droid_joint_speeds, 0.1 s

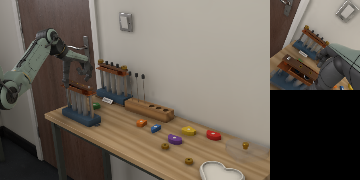R joints -34 18 98 -17 -78 25, 611 315 189, 6 2 -100, 99 14 6, 88, tips 22 -2 149, 26 118 151, 6 93 146, -13 49 80. Torso joints 759. Base. Camera -97 -1155 749, 53 77 -36, 81 -58 -5

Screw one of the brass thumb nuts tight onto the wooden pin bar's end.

[0.00, 0.00, 0.00, 0.00, 0.00, 0.00, 0.02, -0.007, -0.012, -0.007, 0.000, 0.000, 0.000, 0.000, 0.037, -0.006, 0.000, 0.000, 0.000, 0.000, 0.000, 0.000, 0.00]
